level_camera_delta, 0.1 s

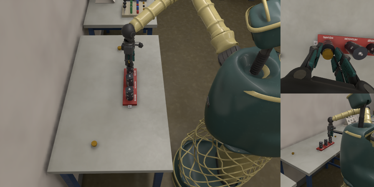R -62 1022 1123, 0 100 0, -20 0 -98, 38. Base. Camera 1153, 0 77 64, 100 -1 0

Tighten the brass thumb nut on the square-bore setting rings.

R500501500500460501500 B500500500
